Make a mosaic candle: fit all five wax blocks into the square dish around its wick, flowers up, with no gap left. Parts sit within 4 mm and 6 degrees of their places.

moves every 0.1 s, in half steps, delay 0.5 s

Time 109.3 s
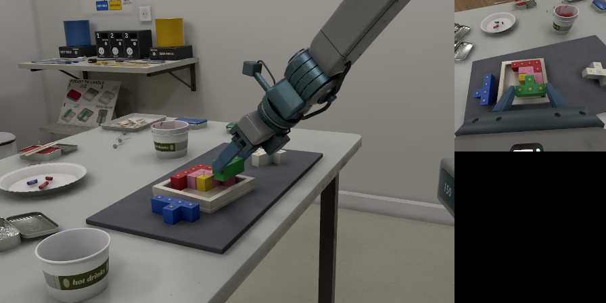C517 R500567459443570543561500580064e577468383

R500510500e493512493
R501510502e493514493
R501510502e493514493
R500512500e493514493
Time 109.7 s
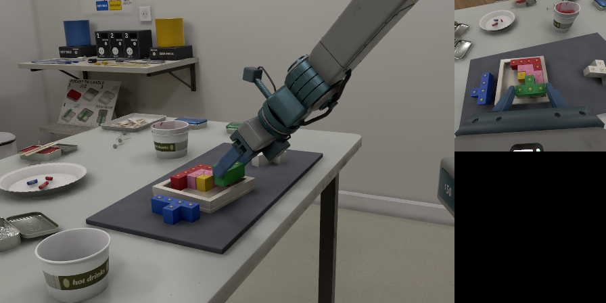C517 R500570459443570543561500580064e575473380

R500512500e494514495
R500510500e495510496
Re498504497
hold
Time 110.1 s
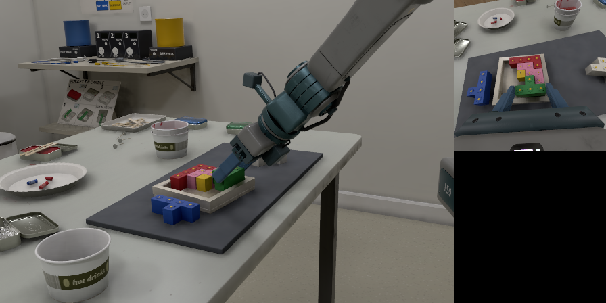C517 R500572459443570543561500580064e574475379

hold
hold
R500500500501500502514
R500500500501500502507
